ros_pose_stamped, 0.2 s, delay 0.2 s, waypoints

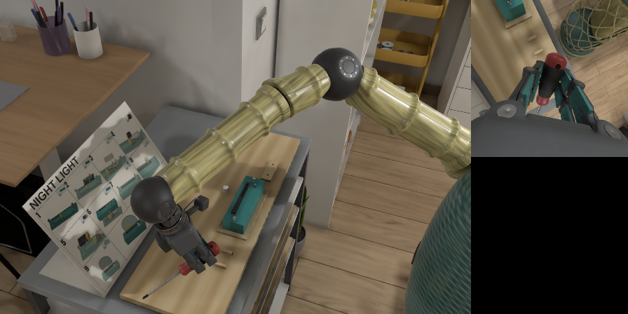R 598 330 155, -18 -31 -93, -86 51 0, 32. Camera 175 845 1026, 41 -63 -66, -84 -54 0
pose: {position: {x: 0.5979, y: 0.3295, z: 0.1552}, orientation: {x: 0.485, y: -0.855, z: 0.091, w: 0.158}}
gripper: {position: 0.0320}

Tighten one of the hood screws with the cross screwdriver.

pose: {position: {x: 0.6194, y: 0.2869, z: 0.1742}, orientation: {x: 0.724, y: -0.590, z: 0.281, w: 0.219}}
gripper: {position: 0.0001}
